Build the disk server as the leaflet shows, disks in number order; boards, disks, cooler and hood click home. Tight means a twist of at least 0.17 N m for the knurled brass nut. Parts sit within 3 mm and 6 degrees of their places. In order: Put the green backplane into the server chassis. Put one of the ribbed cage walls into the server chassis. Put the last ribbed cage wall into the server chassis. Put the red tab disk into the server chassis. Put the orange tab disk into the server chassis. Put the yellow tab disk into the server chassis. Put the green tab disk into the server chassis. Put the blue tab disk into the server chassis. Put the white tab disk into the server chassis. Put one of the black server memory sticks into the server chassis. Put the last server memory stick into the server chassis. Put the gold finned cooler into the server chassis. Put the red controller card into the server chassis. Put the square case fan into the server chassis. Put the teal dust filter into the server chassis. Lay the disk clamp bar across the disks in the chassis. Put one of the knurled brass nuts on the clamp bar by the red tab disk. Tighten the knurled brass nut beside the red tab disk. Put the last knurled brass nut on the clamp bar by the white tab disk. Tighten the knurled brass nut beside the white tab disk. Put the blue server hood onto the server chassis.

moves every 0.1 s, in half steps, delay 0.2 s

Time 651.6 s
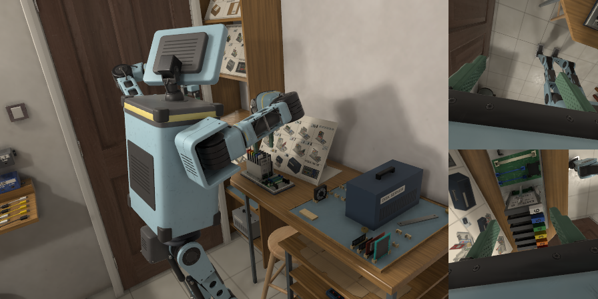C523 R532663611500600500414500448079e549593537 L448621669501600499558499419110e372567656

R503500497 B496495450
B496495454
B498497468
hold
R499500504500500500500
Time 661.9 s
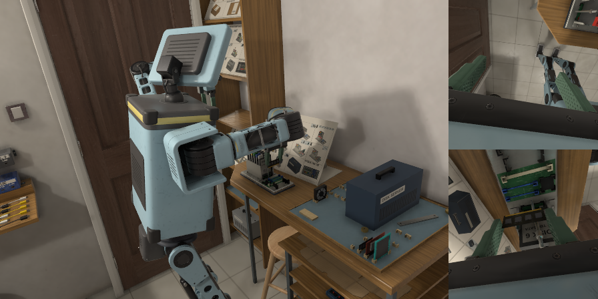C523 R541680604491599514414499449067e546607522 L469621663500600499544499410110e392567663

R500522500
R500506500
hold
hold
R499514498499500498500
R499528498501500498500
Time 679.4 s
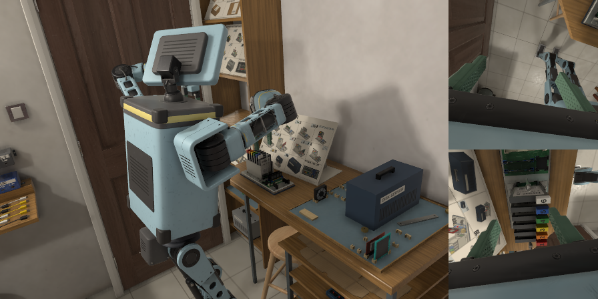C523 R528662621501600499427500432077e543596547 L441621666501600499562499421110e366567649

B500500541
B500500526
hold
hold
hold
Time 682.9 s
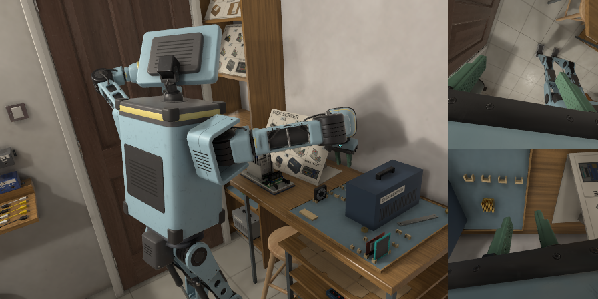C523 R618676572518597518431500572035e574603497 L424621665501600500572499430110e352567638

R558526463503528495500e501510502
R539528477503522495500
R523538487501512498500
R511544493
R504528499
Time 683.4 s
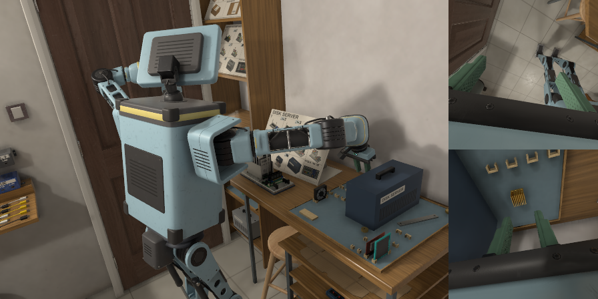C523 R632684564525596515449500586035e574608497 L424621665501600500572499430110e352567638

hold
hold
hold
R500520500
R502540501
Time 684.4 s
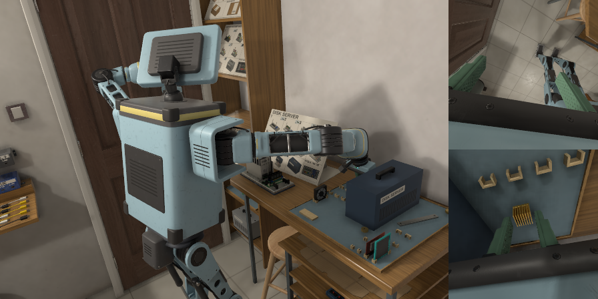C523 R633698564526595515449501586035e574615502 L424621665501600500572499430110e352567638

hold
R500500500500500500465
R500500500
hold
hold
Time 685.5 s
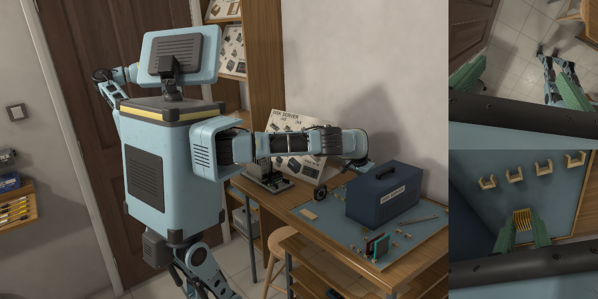C523 R633696563526595515449501586025e574615501 L424621665501600500572499430110e352567638

R500464500
R500478500
hold
hold
hold
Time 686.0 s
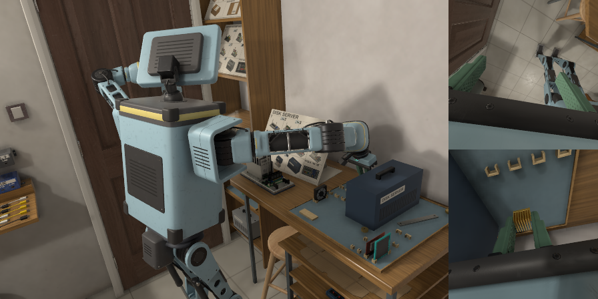C523 R633688563526595515449501586025e574610498 L424621665501600500572499430110e352567638

R464496512
R426494525e500474484
R406492528
R400492530
R396494531
R397492533
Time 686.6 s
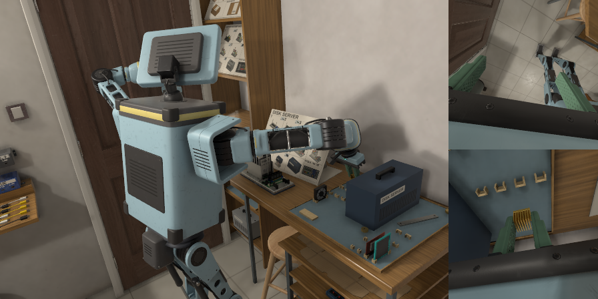C523 R620687568526595515449501586025e574606495 L424621665501600500572499430110e352567638

R397492533e500484515
R394492531e498484523
R396492531e498488530
R397492533e497492536
R396496531e498496544
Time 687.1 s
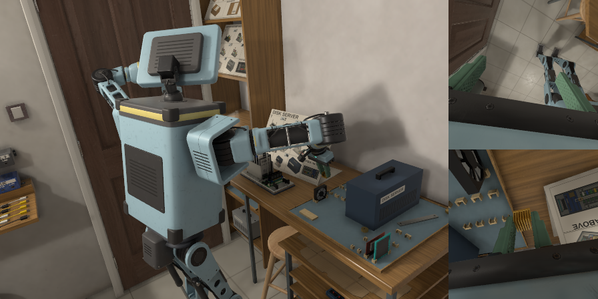C523 R591685576526595515449501586025e574602498 L424621665500600499572499430110e352567638

R399492532e495494549
R399492532e491494557
R396492531e488496561
R396494531e484498569
R398494530e480498572
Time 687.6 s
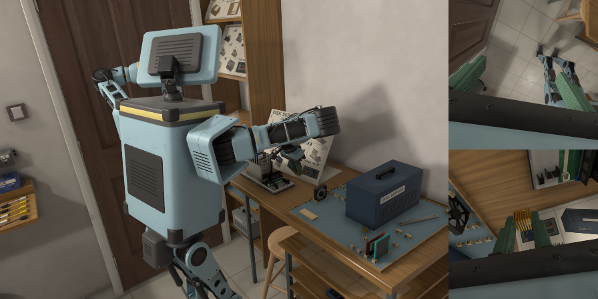C523 R563683585526595515449500586025e572600510 L424621665501600500572499430110e352567638

R403492531e476500571
R410496527e473502568
R433506521501498502500
R458516514
R479528506
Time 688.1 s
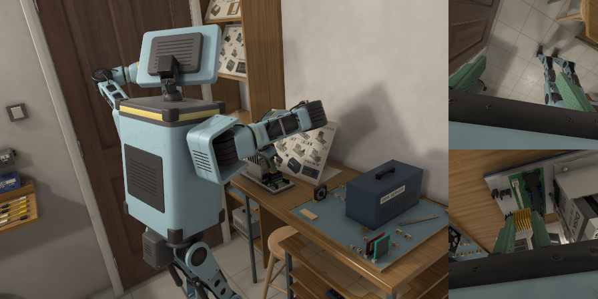C523 R536681593526595515449501586025e566600529 L424621665501600500572499430110e352567638

R490532503
R498522501
hold
hold
hold
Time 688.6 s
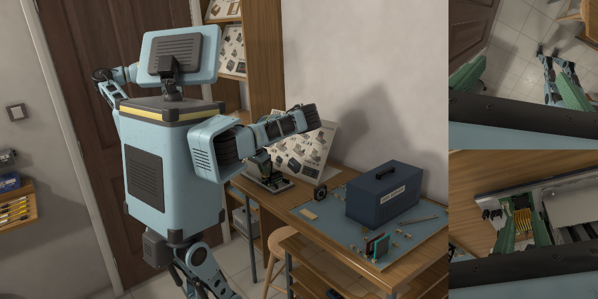C523 R530687595525596515449500586025e564605535 L424621665501600500572499430110e352567638

R500514500499500498500
R500526500499502498500
R500532500
R500530500
R500524500e498510507
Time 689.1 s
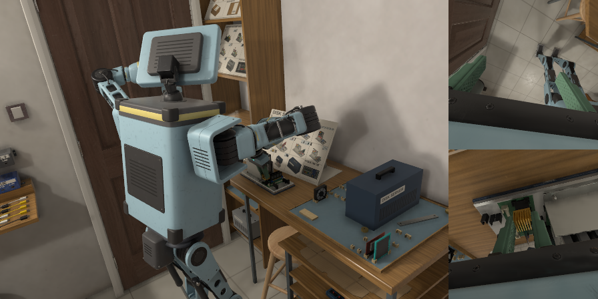C523 R530691595526595515449501586025e563606536 L424621665501600500572499430110e352567638

R500518500
R500514500
R500516500
R500522500
R500526500
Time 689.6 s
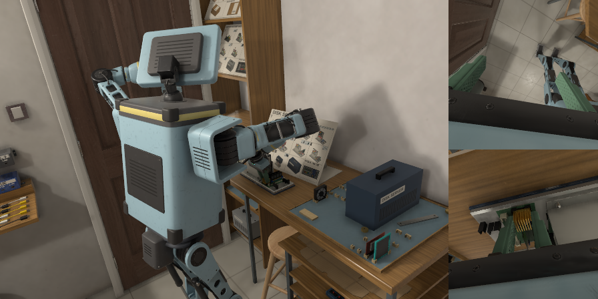C523 R530696595527595515449501586025e563609537 L424621665501600500572499430110e352567638

hold
hold
R500524500
hold
R500522500
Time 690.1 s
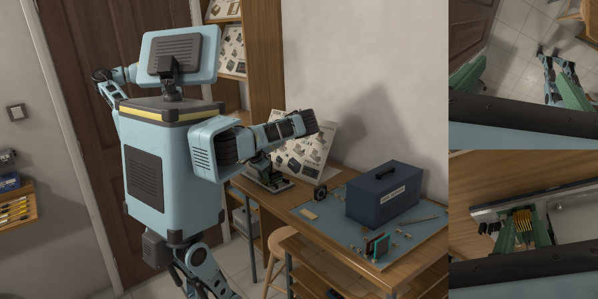C523 R530696595528595515449501586025e563610537 L424621664500600499572499430110e352567638

R500512500
R500504500
R500498500
R500494500
hold
hold
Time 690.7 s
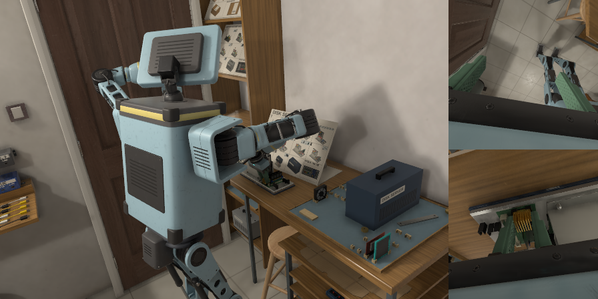C523 R530696595527595515449501586025e563610537 L424621665500600499572499430110e352567638

hold
hold
R500496500
R500498500500500500510
R500498500500500500508
hold
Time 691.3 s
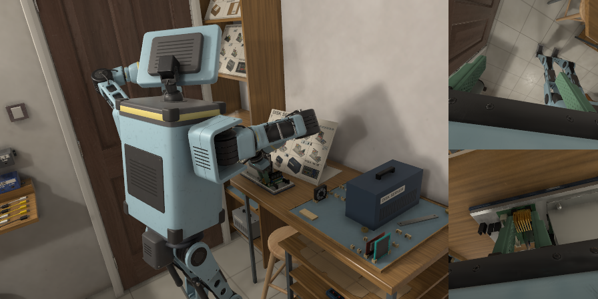C523 R530696595527595516449500586032e563610537 L424621665501600500572499430110e352567638

hold
R498500499
R499482498
R500458500e501468496
R500434500e502452493
R500416500
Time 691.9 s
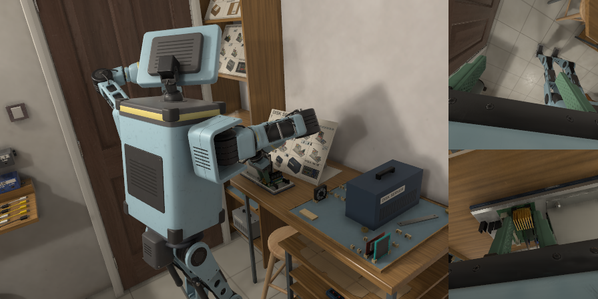C523 R530693595527595515449501586033e563607536 L424621665501600500572499430110e352567638

R500408500
R501404502
R500418500
R500438500e495460491
R500466500
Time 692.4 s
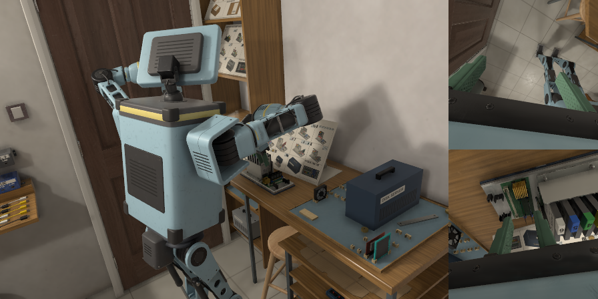C523 R530669595526595516449500586033e564593532 L424621665501600500572499430110e352567638

R500488500
hold
hold
B499500499
B494501489
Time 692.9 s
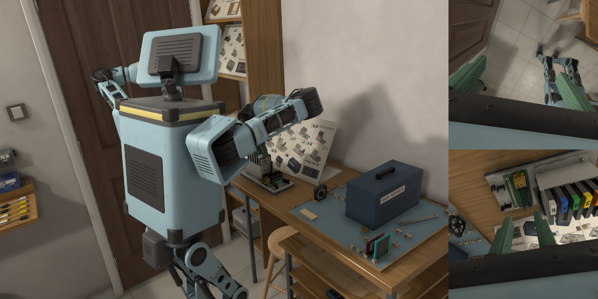C523 R530662595526595515449500586033e564589531 L424621665501600500572499430110e352567638

B486502473
B477503456
R497498497499500498500 B470504445
B468505441
B471505445
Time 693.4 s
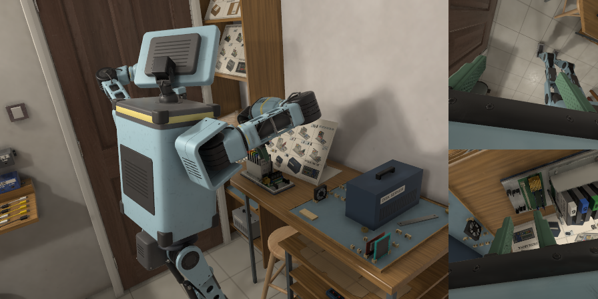C523 R530663582528595512458501591033e559589518 L431621662500600499565499424110e355567641

B477504457
B486502474
hold
hold
hold
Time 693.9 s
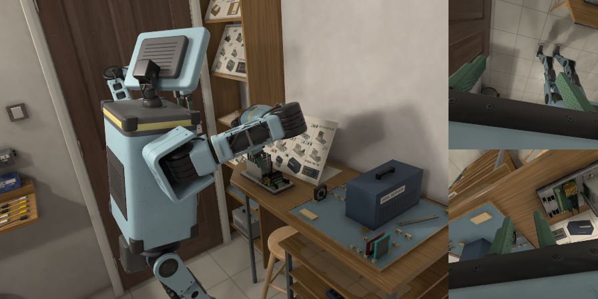C523 R524662560530595508473501596033e542589491 L440621655500600500552499414110e364567647

hold
hold
hold
hold
hold
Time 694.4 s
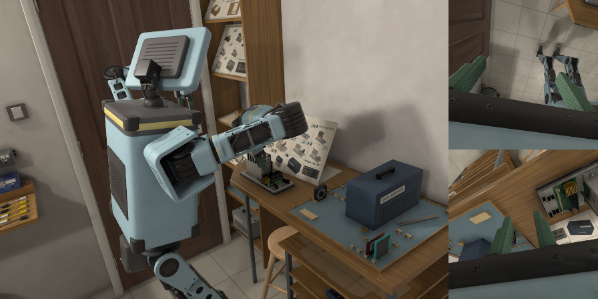C523 R525662561530595508472501596033e542589491 L440621655500600499552499415110e364567647

R524502473499510502500
R547504444499522504500
R559508428500528506500
R564508422500530508511
R566508422500532508500e501506415
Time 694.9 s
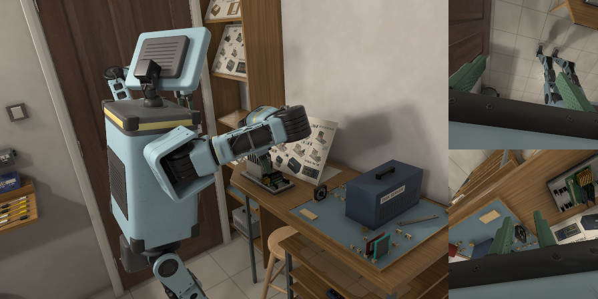C523 R532663553528596504483501598033e543590484 L440621655501600499552499415110e364567647

R564508422500532506517e495504421
R564506424500532506500
R564506424500530506513
R564510422500530508500
R566506424502532508513
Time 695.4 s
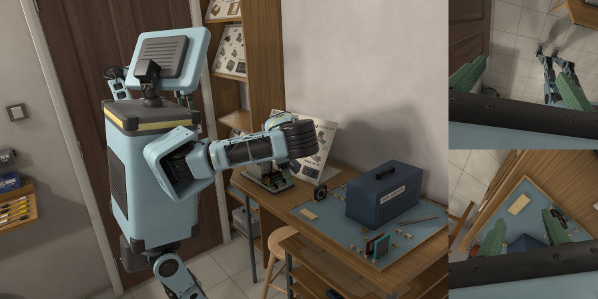C523 R550665532521598497513500599064e543593461 L440621655501600499552499415110e363567647

R566506424502532506500e482506443
R564508424502530506512
R565506426502530506500
R564508424502532506510
R564506424504532505500
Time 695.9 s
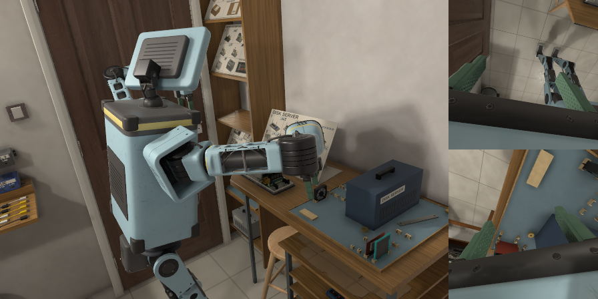C523 R569667509512599494543500590094e538597441 L440621655501600499552499415110e364567647

R565506426504530505500
R565506426504530505500
R565506426505532505500
R565508426505532505500e495504489
R565508426505530503500e499502498
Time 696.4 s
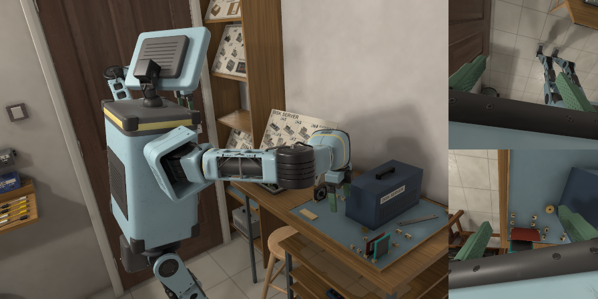C523 R587669488504600496568500573104e535601434 L441621655501600499552499415110e364567647

R560506432505530503500
R554506440505530503500
R540518456503520503500
R527522472502510501500
R516532483500506500500
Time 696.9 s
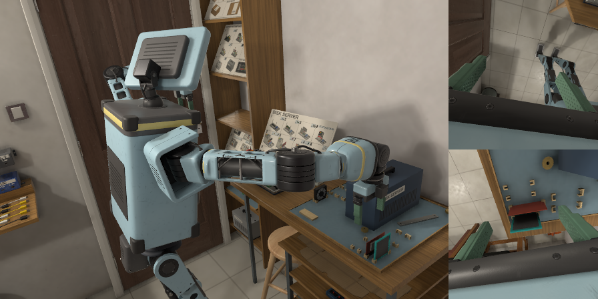C523 R602672471500600500585500553104e536603435 L441621655500600499552499415110e364567647

R508538492
R503526497
hold
hold
hold
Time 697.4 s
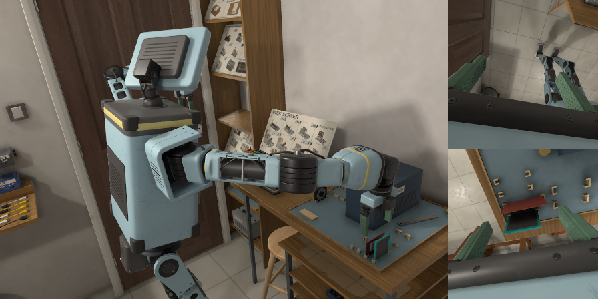C523 R605678468500600500586500551104e537606437 L441621655500600499552499415110e364567647

R499526498
R499552498501498498500
R498562501
R499554502
R501542502
R500528500
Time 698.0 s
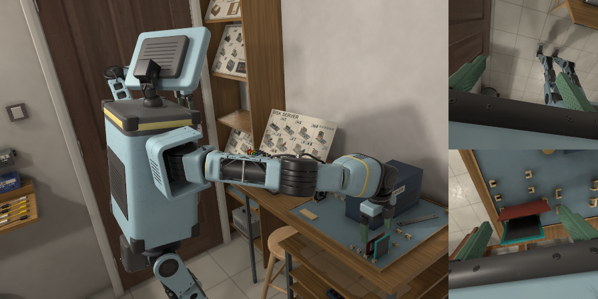C523 R604689468501600500586499552104e538610438 L441621655500600499552499415110e364567647

R500514500
hold
hold
R500500500500500500460
R500500500500500500460
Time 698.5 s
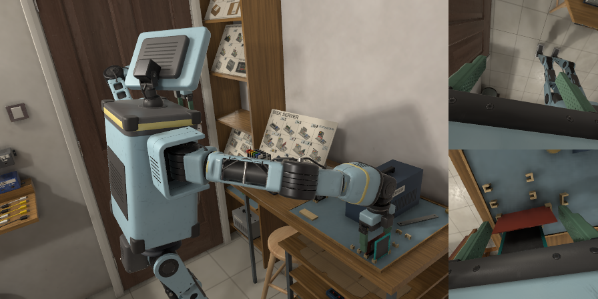C523 R604694468501600500586499552104e538612440 L441621655500600499552499415110e364567647

R500500500500500500460
R500500500500500500460
R500498500500500500490
R500490500500500500490
R500480500500500500490
R500468500
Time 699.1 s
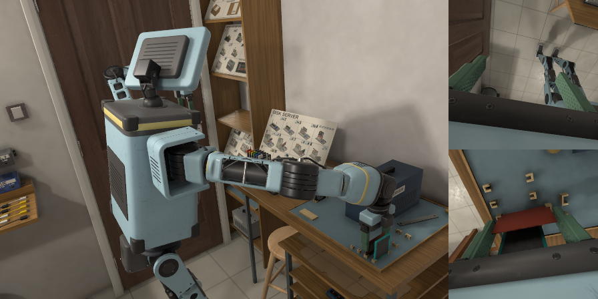C523 R604694468501600500586499552089e538612439 L441621655500600499552499415110e364567647

R500462500
R500460500
R500464500e498478494
R500476500
hold
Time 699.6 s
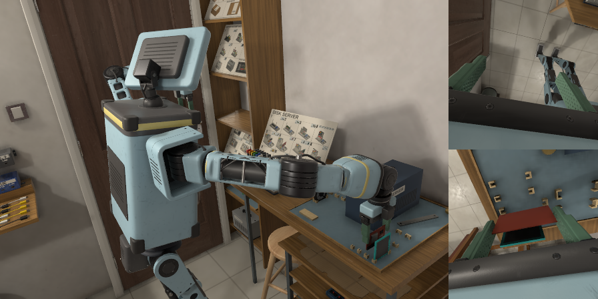C523 R604685468501600500586499552089e537607437 L441621655500600499552499415110e364567647

hold
hold
hold
hold
R482498524
R459496549
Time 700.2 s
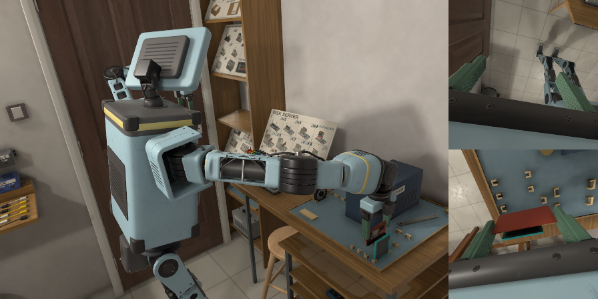C523 R604683468501600500586499551089e537607437 L441621655500600499552499415110e364567647

R444494567
R436494578
R435492582
R437494586
R439494587e513488525
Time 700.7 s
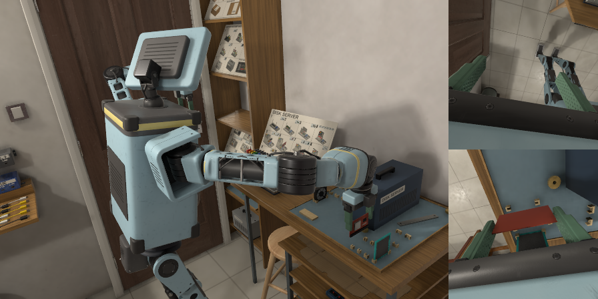C523 R593682482501600500586499551089e536605435 L440621655500600499552499415110e364567647

R440494589
R441492589
R444492590
R446494592
R447496593e521490567
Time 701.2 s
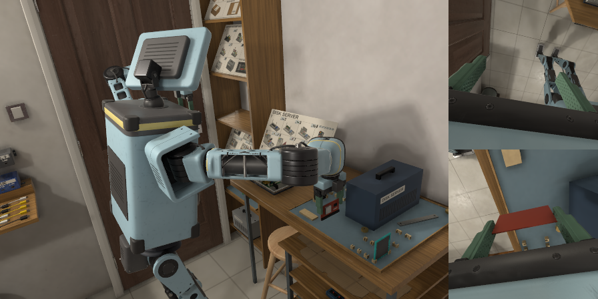C523 R575680508501600500586499551089e540603445 L441621655500600499552499415110e364567647

R451494594
R454492598
R456494597
R458494597
R461494598501500502500e504496590
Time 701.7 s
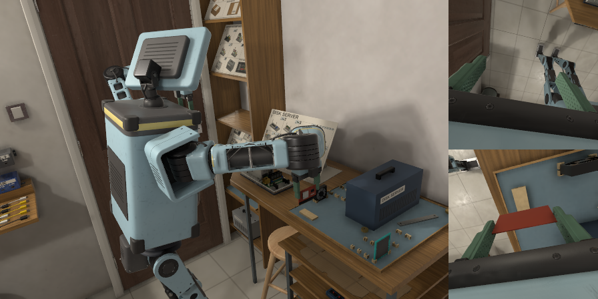C523 R562678532501600500586499551089e544601461 L441621655500600499552499414110e364567647

R463494599e499496596
R466492601
R466494603
R470494602
R472494601
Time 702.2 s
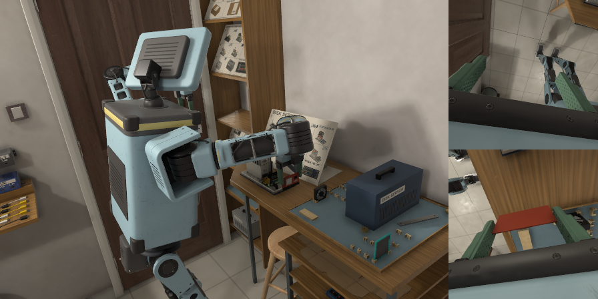C523 R551676562500600500586500551089e544601491 L441621655500600499552499415110e364567647

R476494602
R478496595
R483506573
R490516548
R496528524
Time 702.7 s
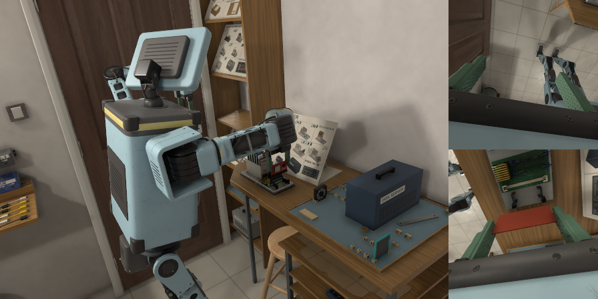C523 R544675587500600500586500551089e536604512 L441621655500600500552499415110e364567647

R498532509
R501520504
R501506502
hold
R499500498
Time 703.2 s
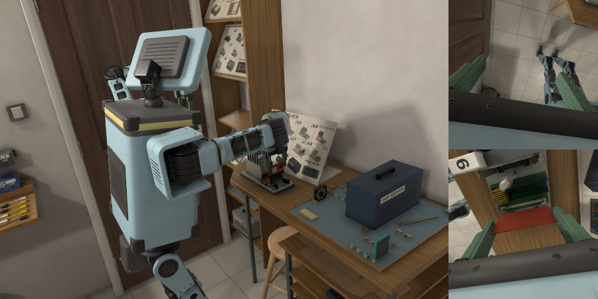C523 R543681594500600500586500551089e532609520 L441621655500600499552499414110e364567647

R499502498
R498510499500498500500
R498520499499498498500
R498528499
R498528501
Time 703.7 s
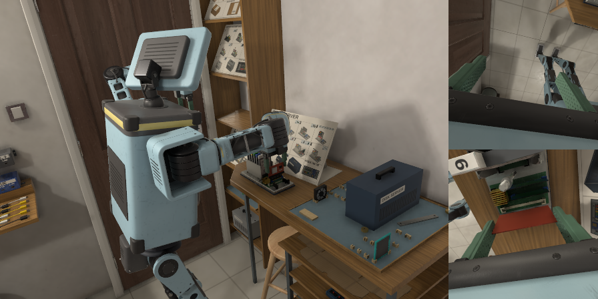C523 R543682594500600500585500552089e532609520 L441621655500600499552499415110e364567647

R500524500
R500518500
R500516500
R500516500
R500514500
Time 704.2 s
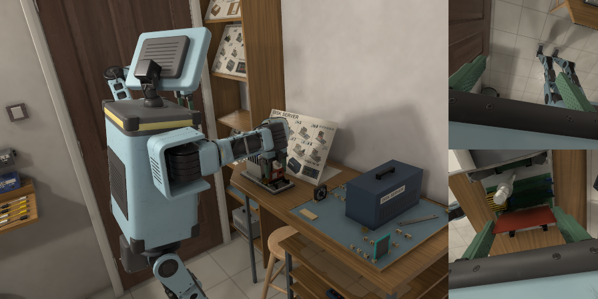C523 R542689594501600500585499552089e532613520 L441621655500600499552499415110e364567647

R500514500
R499518498
R499524498
hold
hold
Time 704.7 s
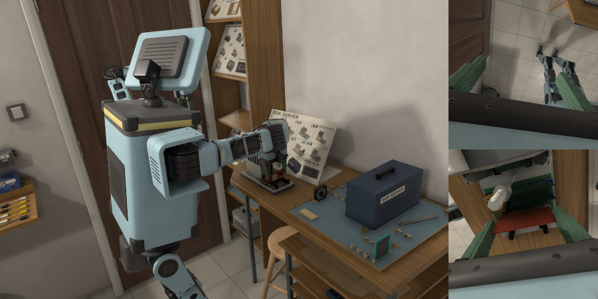C523 R542690594501600500585499552089e531614521 L440621655501600499552499414110e364567647

R499514498
R499506498
R499500498
R499498498
R499496498
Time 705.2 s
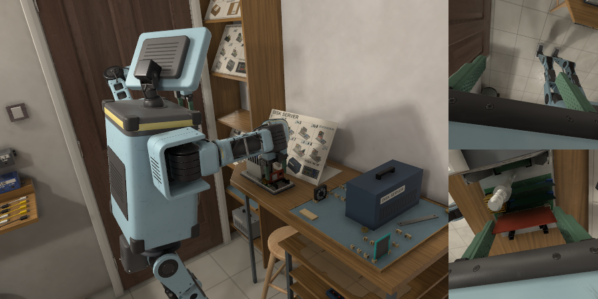C523 R542690594501600500585499552089e532614520 L441621655500600499552499415110e364567647

hold
hold
R499498498
R499500498498500501510
R499500498498500501509
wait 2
